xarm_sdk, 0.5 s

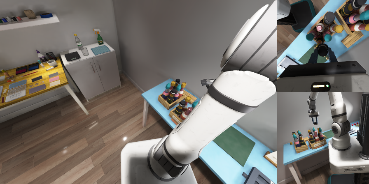R 299 -322 275, 0 0 -100, 98 -18 0, 33. Base. Head -8 49. Camera 0 140 765, 66 -9 -75, -14 -99 0
arm.set_servo_cartesian([299.1, -321.9, 274.6, 179.8, 0.0, 79.7])
arm.set_gripper_position(252)
base.move(0.0, 0.0, 0.0)
head.move(-8.0, 48.6)

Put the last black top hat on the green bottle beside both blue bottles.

arm.set_servo_cartesian([277.6, -329.6, 238.4, 179.7, 0.1, 80.1])
arm.set_gripper_position(244)
base.move(0.1, 0.0, 0.0)
